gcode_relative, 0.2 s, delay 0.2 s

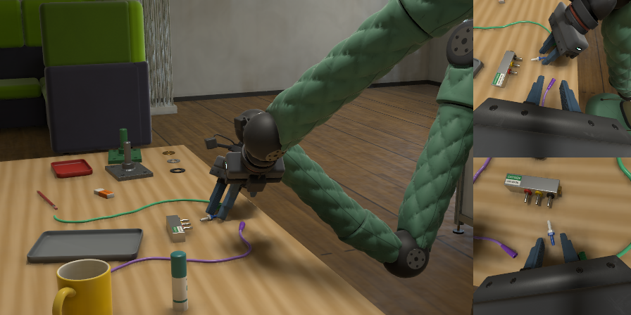R 775 -357 17, 52 7 -85, 13 -99 0, 32. L 774 -240 96, -16 -70 -70, -96 28 -6, 32. Camera 1431 882 502, -48 -84 -25, -87 50 -2

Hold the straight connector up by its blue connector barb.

T1 G91 G1 X0.0 Y0.0 Z0.0 A0.0 B0.0 C0.0 S0.2
